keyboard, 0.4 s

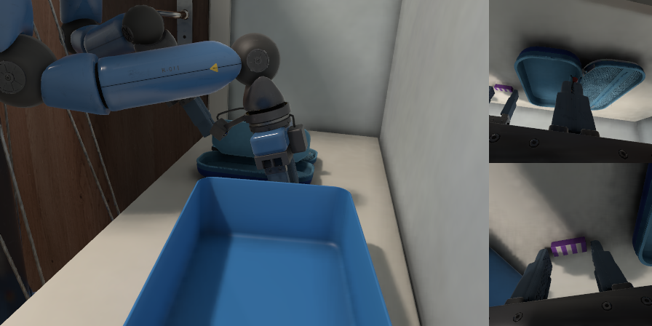R 84 295 613, 30 95 -8, 23 1 97, 52. L -60 241 806, 56 82 -12, 22 -1 98, 1. Base. Camera 317, 2 36 93, 100 -4 0

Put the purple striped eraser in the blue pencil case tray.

R> d1 f4 x50 L> x1
